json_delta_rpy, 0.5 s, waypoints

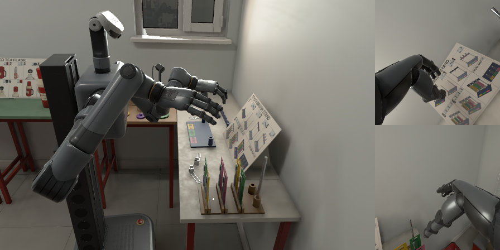R 392 -377 441, 75 11 -65, 45 -80 39, 96, tips 17 -13 122, 29 106 123, 6 107 125, -18 107 121. L 550 17 302, 56 12 -82, -78 39 -48, 42, tips 17 -17 123, 26 -75 125, 6 -76 124, -13 -40 67. Base. Camera 224 -1073 772, 15 87 -47, 99 -15 3

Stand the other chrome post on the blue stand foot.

{"right": {"position": {"x": -0.9, "y": 0.2, "z": 0.4}, "rotation": {"roll": 0.0, "pitch": -0.1, "yaw": 0.0}}, "left": {"position": {"x": -0.9, "y": 0.2, "z": 0.4}, "rotation": {"roll": 0.0, "pitch": -0.1, "yaw": 0.0}, "thumb": {"thumb_x": 0.1, "thumb_y": 0.4, "thumb_z": 0.0}, "index": {"index_x": -0.1, "index_y": 0.0, "index_z": 0.0}, "middle": {"middle_x": 0.0, "middle_y": 0.1, "middle_z": 0.0}, "ring": {"ring_x": -0.2, "ring_y": 0.0, "ring_z": -0.6}}, "base": {"forward": -44.7, "left": 6.3, "turn_left": -16.3}}
